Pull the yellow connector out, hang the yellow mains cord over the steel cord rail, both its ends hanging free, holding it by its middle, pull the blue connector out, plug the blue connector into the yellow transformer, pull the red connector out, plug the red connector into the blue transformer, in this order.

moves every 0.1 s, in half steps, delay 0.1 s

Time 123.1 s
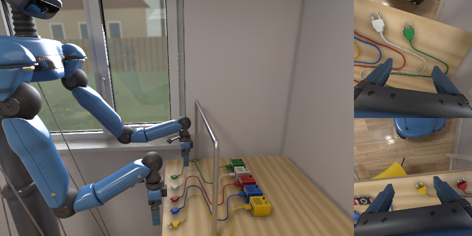C519 R477655414500600500490500600094e404620393 L509655514500600500490500600094e431606503

hold
B503500504
B509499516
B517497529
B523497539
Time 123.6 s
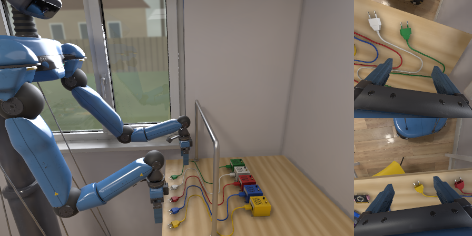C519 R480654417500600500487500599094e407620394 L509654519500600500487500599094e431606505

B525497543
B524497541
B519497533
B511499520
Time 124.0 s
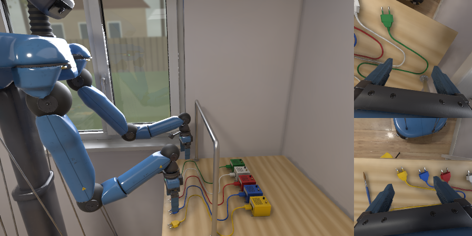C519 R495655433500600500474500597094e426620400 L510655538500600500474500597094e434606513

hold
hold
hold
hold
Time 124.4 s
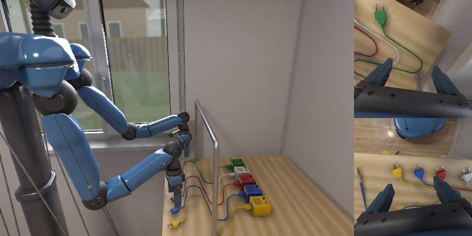C519 R495655435500600500473500596094e427620401 L508655539500600500473500596094e433606514

R504502501
hold
hold
hold
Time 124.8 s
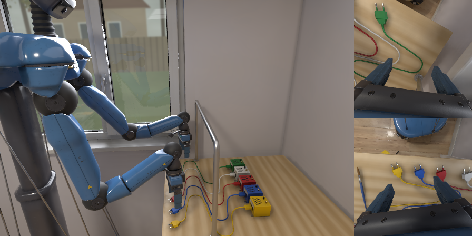C519 R495655435500600500473500596094e427620401 L509655539500600500473500596094e433606514

hold
hold
R520502500501502496500 L483502492
R546508502501504488500 L462504484501500498500
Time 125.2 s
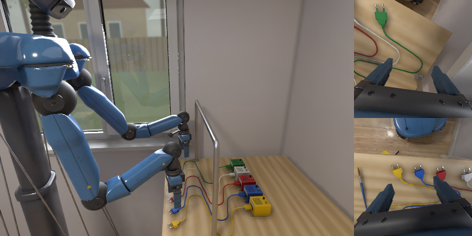C519 R495655435500600500473500596094e427620401 L508655539500600500473500596094e433606514

R575512504503508482500 L436508475
R596514505504510475500 L415508466502500497500
R608514504503510472500 L403510459504500498500
R612514504505510471489 L399510458504500498500
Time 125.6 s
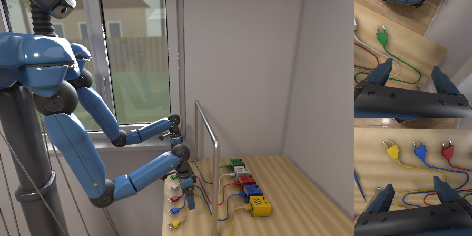C519 R513658436515599502479501598094e432619403 L493656533502600502473499596094e420614509

R616516505505512471500 L399510458
R616516505503512470476 L399512458
R616514505504512468500 L400512460500500500500
R615514504506510469475 L397512460
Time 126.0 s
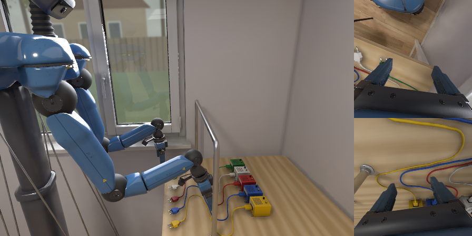C519 R538662437535594502488502599074e443616406 L471659523503600503473498596094e398621502

R610512503505510471500 L396512462
R602510504503510472494 L395510460498500503500
R578508503504508478500 L395510460
R549504502504506485500 L398510463498500503500
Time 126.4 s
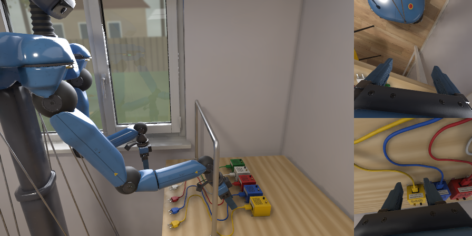C519 R561665438553585502496501600050e454611409 L448661514503600503473498596094e374621496

R524502501 L402510464496500505500
L408510466
R500498500500500497500 L429508474498500503500
L452504484
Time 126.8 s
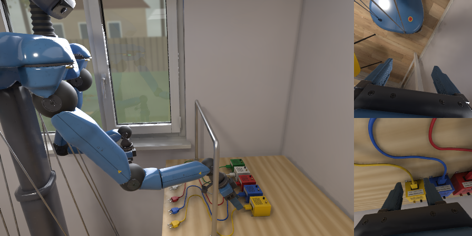C519 R566665438557582502498500600050e458609410 L426663506501600501473499596094e348613492

L478502493
hold
hold
hold
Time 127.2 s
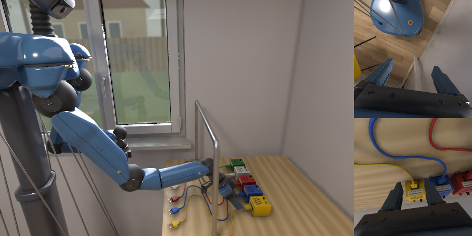C519 R566665438558582502498500600050e457609410 L423663505500600501473499596094e345612491

R516504499 L498500499
R531508499500500500496
R543514500
R547520501500500500486
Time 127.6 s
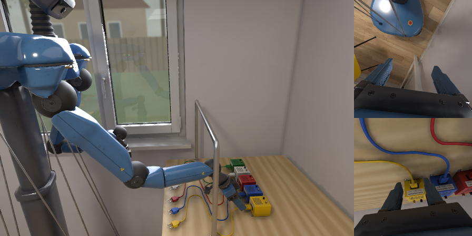C519 R571667438558582501498500600050e461607411 L423663505500600501473500596094e345612491

R534524501
R516524499
R501514498
hold
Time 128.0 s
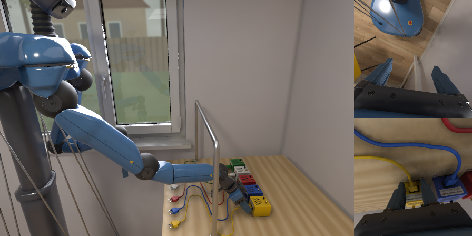C519 R577672438558582501498500600036e470600413 L424664505500600501473499596094e345612491

hold
R500498500500500500464
hold
hold
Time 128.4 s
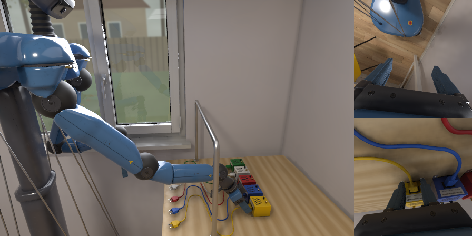C519 R577672438558582501498500600036e471599413 L423664505500600501473500596094e345612491

hold
hold
hold
hold
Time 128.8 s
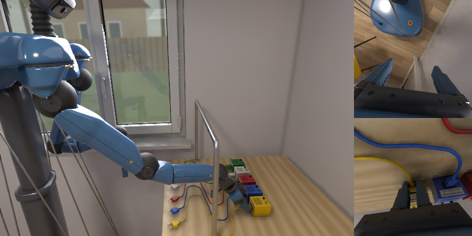C519 R577672438558582501498500600019e471599413 L423664505500600501473500596094e345612491

hold
R487500500
R477500500
R464500498
R454500498 L493498500498500499500
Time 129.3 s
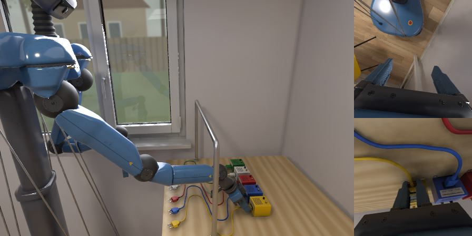C519 R577672438559581502498500600019e469601413 L424664505500600501473499596094e345612491

R454504491
R467508480 L493498500
R492508477
R505514476
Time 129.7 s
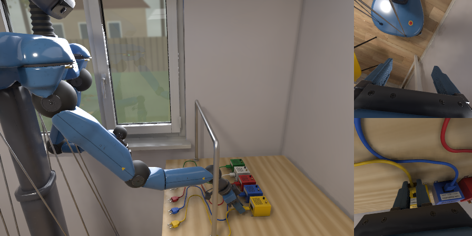C519 R569672436558581501498500600019e462606410 L423663505500600500473500596094e345612491

R509512484
hold
hold
hold
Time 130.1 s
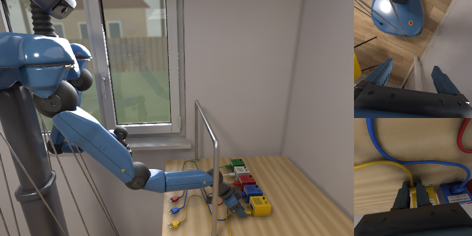C519 R571675433557582502498500600019e462606409 L424664505500600500473500596094e345612491

hold
hold
hold
hold
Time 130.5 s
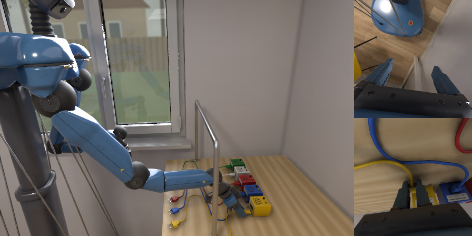C519 R570674433558582501498500600019e462606409 L423663505500600500473500596094e345612491

R500502500500500500517
hold
hold
hold
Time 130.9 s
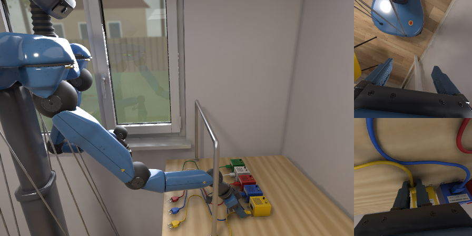C519 R570675433558582501498500600020e462606409 L424664505500600500473500596094e345612491

hold
hold
R502490501
R500474500
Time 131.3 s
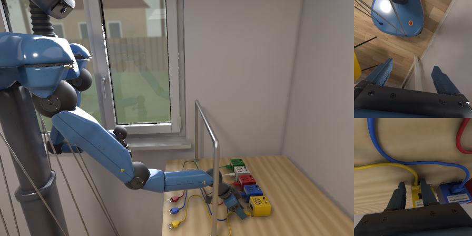C519 R570674433558582501498500600036e462606409 L423664505500600500473500596094e345612491

R494462498500506503500
R485462496504516508500
R478472496507524510497
R476484495509528512500
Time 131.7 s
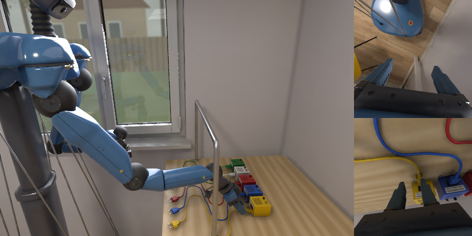C519 R569668433556583499503498600036e461607409 L423663505500600500473500596094e345612491

R475494494510530513500
R475498494510532513500
R474498495509532512500
R474498495509532512496
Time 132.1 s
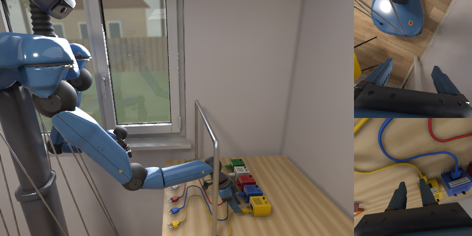C519 R563666431547588494526493596033e460608410 L423664505500600500473500596094e345612491

R474500495510530513495
R474500495510530513500
R472500494510532513500
R470502493510532513500
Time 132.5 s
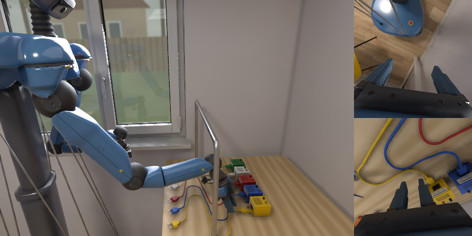C519 R557666430537593491549489587028e460608410 L423663505500600500473500596094e345612491

R472502491508530513496
R472502491508530513500
R469504491510532513500
R467506490510532513500
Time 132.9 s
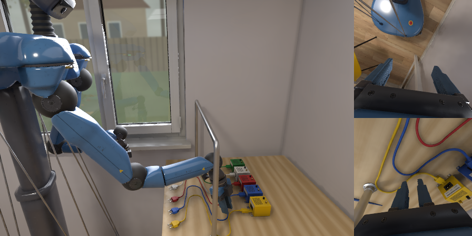C519 R551666429525596490569489572024e460608410 L423663505500600500473500596094e345612491

R468506489510530513500
R470508490509530512500
R468508489509532512496
R467508487510532513500
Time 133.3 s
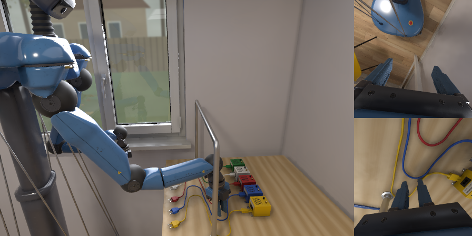C519 R543668426513599493587492550024e459609407 L423663505500600500473500596094e345612491

R468508489510530513495
R473508490509528512500
R477506490507522510500
R482504494505516506500
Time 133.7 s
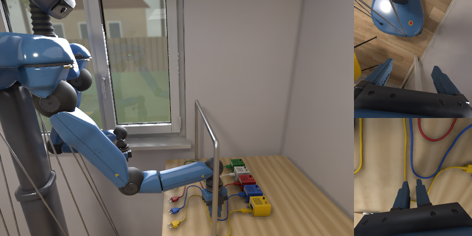C519 R537669424504600498595497531019e458610405 L423663505500600500473500596094e345612491

R490502497502510504500
hold
hold
hold
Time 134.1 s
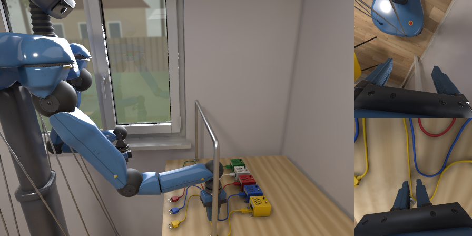C519 R535670423500600500597500523019e457610405 L423663505500600500473500596094e345612491

R494508505500506500500
R488516509500512500500
R486522512500512500500
R488524513500512500500
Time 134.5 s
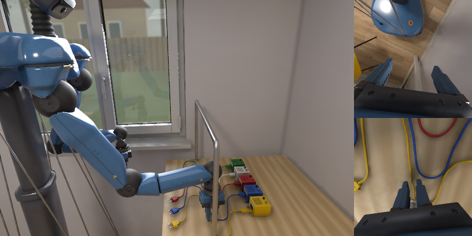C519 R533672424500600500599500517019e456611405 L423663505500600500473500596094e345612491

R492524511500508500500
R494520508500504500500
R494512518500504500500
R490504530501504498500
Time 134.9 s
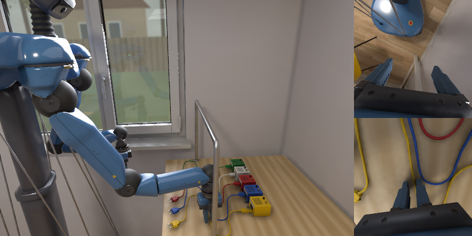C519 R531677427500600499599500512019e455611406 L423663505500600500473500596094e345612491

R488502539
R490502543
R494502541500502500500
R495502534
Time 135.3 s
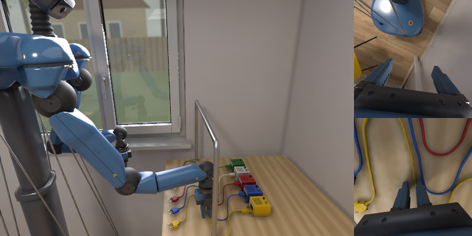C519 R529677434501600500599499510019e454611408 L423663505500600500473500596094e345612491

R497502520502502501481
hold
hold
hold
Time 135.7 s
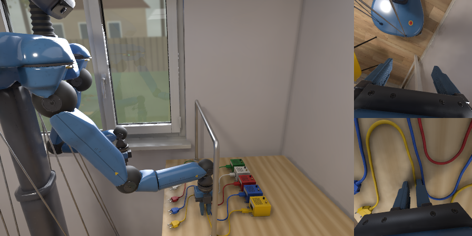C519 R529677438500600500600500509013e455611410 L423663505500600500473500596094e345612491

hold
hold
hold
hold
R500482500
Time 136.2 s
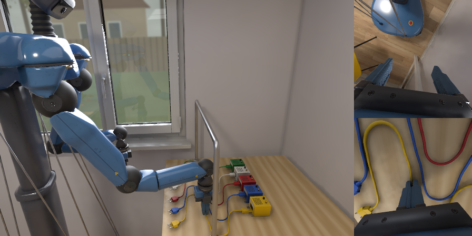C519 R529677438500600500600500509004e455611410 L423663505500600500473500596094e345612491

R500460500500500497500
R498434503502498491500
R490414507502498484500
R483402512502498477500
